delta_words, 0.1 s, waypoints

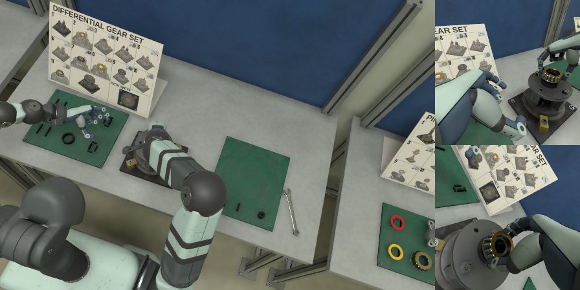R -72 1017 500, -3 100 1, -4 -1 100, 48, tips 13 8 105, 20 68 105, 5 68 105, -8 36 47. L -239 995 520, 66 67 -35, -47 0 -88, 39, tips 12 -4 97, 13 -75 98, 6 -36 62, -8 -34 55. Base. Camera 2039, 12 89 43, 99 -13 0

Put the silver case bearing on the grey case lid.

R down 4 near 1 close 15t503536491i498480497m500480494r500499501 L right 0 tipaway 0 close 1t501500501i500500500m500500500r500500500 B500500500
